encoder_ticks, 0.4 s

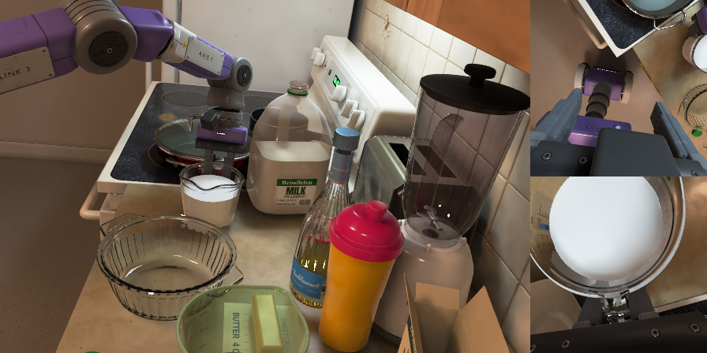R joints 7 64 0 51 -32 80 -31, 561 -289 952, -25 -19 -95, -60 80 0, 25. L joints -40 37 0 73 -15 84 44, 422 -79 1218, 0 0 -100, 0 -100 0, 94. Torso joints 291. Camera -69 -924 1423, 70 57 -44, 67 -74 11
2126,2771,2047,2627,1680,2957,1690,25,1590,2466,2046,2880,1875,2999,2545,94,291

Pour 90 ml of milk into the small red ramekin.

2120,2744,2048,2647,1680,2964,1687,0,1589,2462,2046,2885,1875,2997,2545,94,291
